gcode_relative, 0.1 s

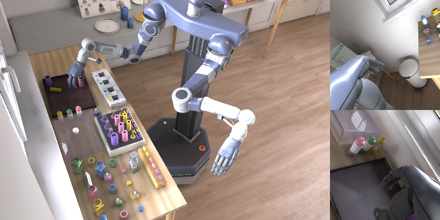R 466 -457 115, 3 -9 -100, 100 8 2, 48, tips 15 15 124, 24 78 126, 6 78 126, -10 40 66, -21 39 60. L 455 511 242, 20 2 -98, -97 -10 -20, 96, tips 15 12 123, 21 -106 124, 4 -106 125, -13 -107 122, -28 -104 102. Base. Camera 1263 762 1442, -55 -39 -74, -64 77 7

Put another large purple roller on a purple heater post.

T1 G91 G1 X-3.9 Y-23.2 Z-3.4 A1.1 B0.4 C-1.5 S48.3
